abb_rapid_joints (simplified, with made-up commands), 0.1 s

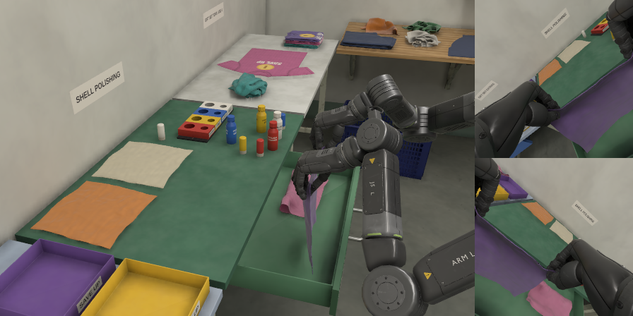R joints 44 37 -35 129 27 -95 45, 475 -165 958, 21 2 -98, 97 9 21, 0, tips 15 36 124, 21 48 125, 4 47 125, -13 47 122, -27 49 109. L joints 51 15 -48 121 12 -105 49, 475 33 958, 21 -2 -98, -97 10 -21, 0, tips 14 -41 125, 21 -53 126, 4 -51 126, -13 -47 122, -28 -49 110. Torso joints 269. Base. Camera 357 923 1553, 27 -82 -50, -95 -30 -1
T_ROB_R: MoveAbsJ [44.2,37.1,-35.1,128.9,27.1,-94.8,44.6], v10, fine, tool0;
T_ROB_R: g_MoveTo 0.0;
T_ROB_R: Set_thumb [14.9,36.2,124.5];
T_ROB_R: Set_index [20.7,48.0,124.9];
T_ROB_R: Set_middle [4.2,46.6,125.2];
T_ROB_R: Set_ring [-12.6,46.6,121.8];
T_ROB_R: Set_little [-27.1,48.9,109.5];
T_ROB_L: MoveAbsJ [50.5,14.8,-48.0,120.8,11.9,-104.8,48.9], v10, fine, tool0;
T_ROB_L: g_MoveTo 0.0;
T_ROB_L: Set_thumb [14.0,-41.4,125.1];
T_ROB_L: Set_index [20.5,-52.6,126.3];
T_ROB_L: Set_middle [3.8,-51.2,125.7];
T_ROB_L: Set_ring [-12.8,-46.7,121.8];
T_ROB_L: Set_little [-27.8,-49.1,109.5];
Set_torso [269.4];
Set_base [0.0,0.0,0.0];

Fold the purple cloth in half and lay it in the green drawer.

T_ROB_R: MoveAbsJ [44.0,37.2,-35.1,128.9,27.1,-94.8,44.6], v20, fine, tool0;
T_ROB_R: Set_thumb [15.9,49.6,120.4];
T_ROB_R: Set_index [19.9,41.0,121.8];
T_ROB_R: Set_middle [4.6,42.6,123.2];
T_ROB_R: Set_ring [-12.6,46.5,121.8];
T_ROB_L: MoveAbsJ [50.4,14.8,-48.0,120.8,11.9,-104.8,48.8], v20, fine, tool0;
T_ROB_L: Set_thumb [16.5,-57.9,119.3];
T_ROB_L: Set_index [20.2,-41.7,122.0];
T_ROB_L: Set_middle [3.8,-46.5,123.5];
T_ROB_L: Set_little [-27.7,-49.1,109.5];
